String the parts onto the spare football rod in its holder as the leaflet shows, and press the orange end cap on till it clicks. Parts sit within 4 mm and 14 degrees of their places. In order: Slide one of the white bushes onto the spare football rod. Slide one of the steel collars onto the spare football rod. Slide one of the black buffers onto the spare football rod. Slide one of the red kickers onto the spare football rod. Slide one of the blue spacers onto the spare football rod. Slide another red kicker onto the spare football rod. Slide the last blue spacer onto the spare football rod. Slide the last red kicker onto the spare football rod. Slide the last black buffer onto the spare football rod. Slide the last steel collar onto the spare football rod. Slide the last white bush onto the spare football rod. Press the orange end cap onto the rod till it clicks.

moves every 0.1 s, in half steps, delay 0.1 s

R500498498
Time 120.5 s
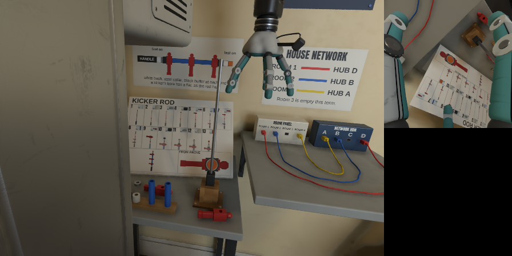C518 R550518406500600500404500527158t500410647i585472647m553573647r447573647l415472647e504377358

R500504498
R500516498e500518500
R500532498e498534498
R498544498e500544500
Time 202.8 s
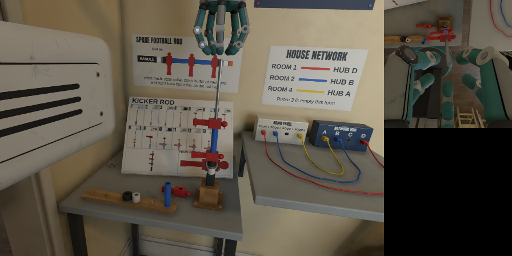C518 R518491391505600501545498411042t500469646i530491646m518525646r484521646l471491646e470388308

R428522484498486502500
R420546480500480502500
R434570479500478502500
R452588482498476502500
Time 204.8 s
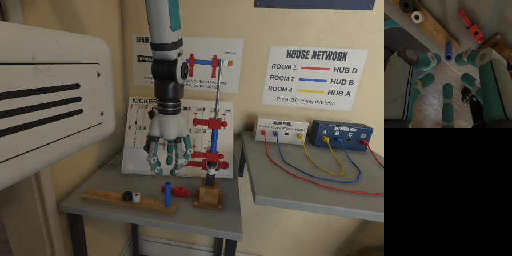C518 R489570380500600500595500468043t500470646i528491646m517524646r482524647l471491646e477413342

hold
hold
R500498500
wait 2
R502498498
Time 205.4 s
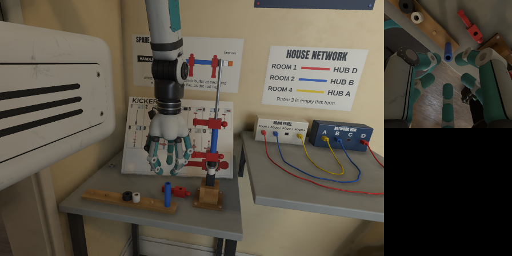C518 R489570380500600500595500468043t500470646i528491646m517524646r482524647l471491646e477413342

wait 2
R500520498t500503500i497501500m498498500r502497500l503501500
R500544498t500504500i496501500m498496500r503496500l504501500
R502562498t500504500m498496500r503496500l505501500
R502566500t500501500i499500500m500499500r501499500l501500500
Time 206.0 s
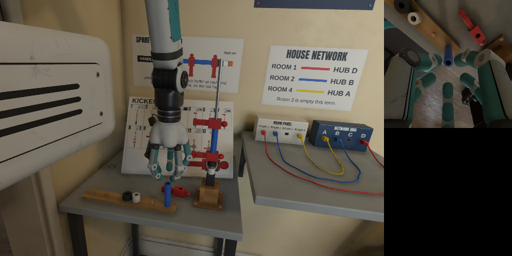C518 R489578380500600500595500468037t500474646i525492646m516521646r484521647l475492647e478420347

R500560498t500504498i494502497m496495497r504495497l506502497
R500546498t500501500i499500500m499500500r501499500l501501500
R500534496t500501500i498501499m498498499r502497499l503501499
R500526496t500505498i494502497m496494497r505494497l507503497
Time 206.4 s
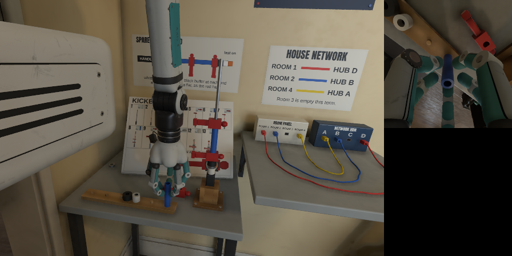C518 R489590380500600500595500468032t500475646i523493645m514519646r486519646l477493646e480429353

R502514498t500510495i486504493m491488493r509487492l515505493
Rt500499501i502499502m501502502r499502501l498499502
Rt500497502i504498503m502504503r498503503l496499503
Rt500499501i501500501m501501501r500500501l499500500
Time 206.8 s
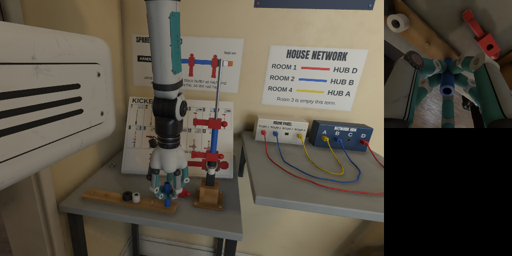C518 R490592380500600500595500468024t500478645i520494645m511516645r489515644l482494645e481431354

Rt500498501i503499502m503503502r497504502l496499501
Rl496499501
hold
hold
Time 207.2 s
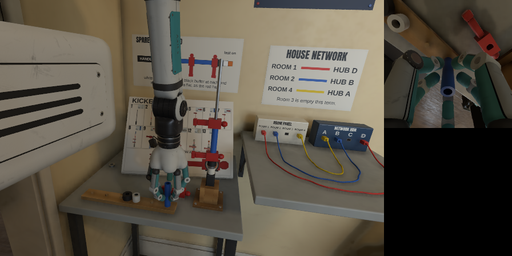C518 R490592380500600500595500468030t500477646i522493646m514518646r487518646l478493646e481431354

hold
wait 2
Rt500502500i497501500m498498500r501498500l502500500
Rt500504500i495502500m497496500r502497500l504501500
Rr503496500
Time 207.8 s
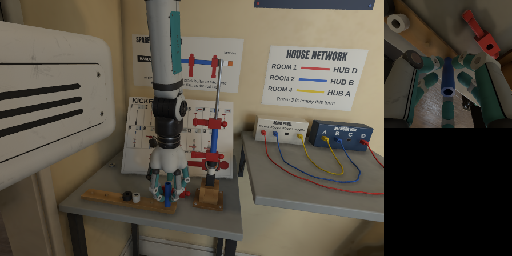C518 R490592380500600500595500468026t500479646i520494647m512517647r487517646l479493646e481431354

Rt500504500i495502500m497496500r503496500l504501500
Rt500504500i495502500m497496500r503496500l504501500
Rt500504500i495502500m497496500r503496500l504501500
Rt500504500i495502500m497496500r503496500l504501500
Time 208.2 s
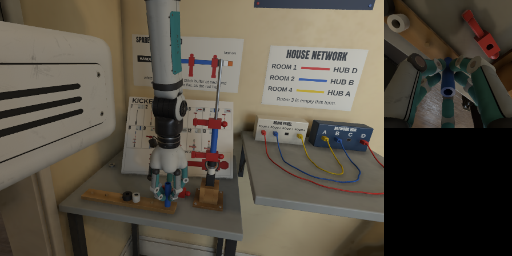C518 R490592380500600500595500468017t500483646i515495647m510513647r490513647l483494646e481431354

Rt500504500i494502499m497495499r503496500l504502500
Rt500499500i499500499m499499499r500500499l504502500
Rt500501499i496501498m498497498r502497498l502501499
Rt500505497i491503495m495493495r506492495l507502496
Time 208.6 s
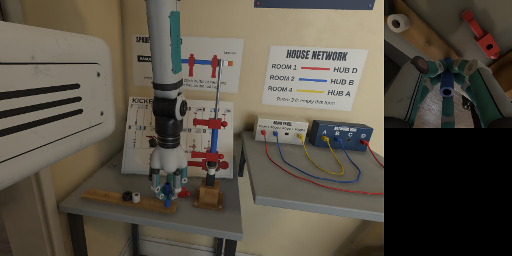C518 R490592380500600500595500468015t500483647i514495647m509512647r491513647l485495647e481431353

Rt500510495i485505491m492488492r509488492l512504492
R500490498t500508496i488504493m493490494r507490494l510503494
R500470498i488505493
R500444498i489505494
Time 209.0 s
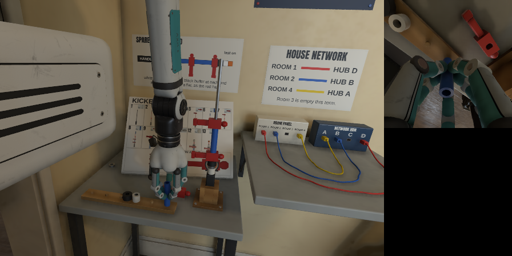C518 R489589380500600500595500468012t500485646i512495647m507510646r492512647l485495646e480428352

R502416498l510503494
R502396500i488505493r507490493l511503493
R504390500500498500500t500508496i487506492m493489493r508488493l513504493
R504392498498496500500t500510495i485506491m492488492r508487491l514504492
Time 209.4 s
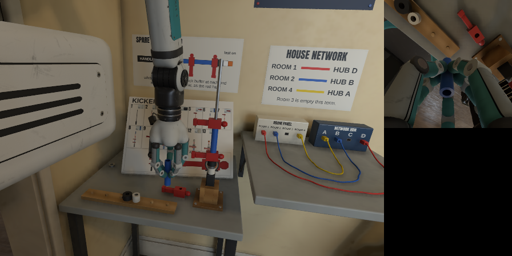C518 R490568381500600501595500469012t500485646i512495647m507510646r492512646l485495646e476412341

R506392498498494500500i485507490r509487491
R510392499500492500500
R514392499500488500500l515504491
R518392499498482500500
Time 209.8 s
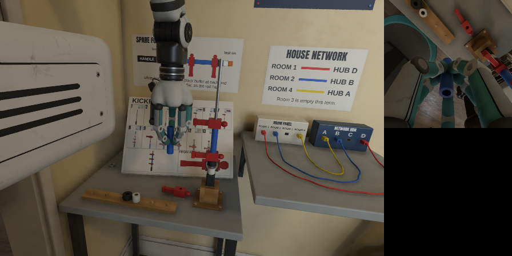C518 R492544380500600501597500475011t500485646i512496647m507510646r492511647l485495646e472397325

R526394500498474500500
R532400501498468500500
R534408503498466500500
R533416507500464500500
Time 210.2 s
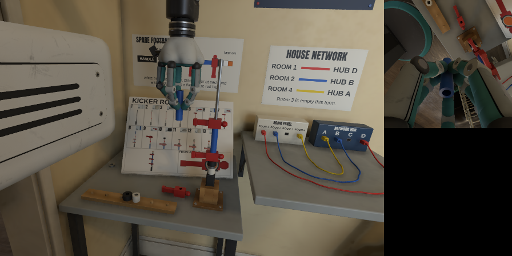C518 R498521381500600500600500498011t500485646i512496647m507510646r492511647l486495646e469390312

R529422508500462502500
R529426508500462500500r508486491
R529430510500464500500
R531428514498464500500
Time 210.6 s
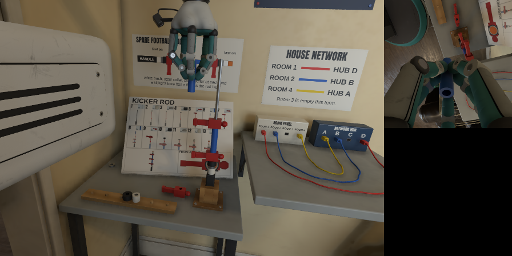C518 R504505383500600501596500527011t500485646i512496647m507510646r492511647l486495646e467387305

R539424517498462500500
R548420522500464500500
R552418528500468500500
R553426530500474500500
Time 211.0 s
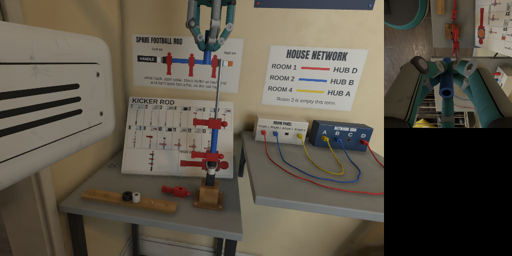C518 R514487389500600500585500552011t500485646i512496647m507510646r491511647l486495646e469387305

R542446523500484500500t500510494i486507491m493487492l515505491
R527466514500492500500
R512484505t500509495i488506492m495489493r507488492l513504492
Rt500507496i490505494m496491495r505490494l511503494
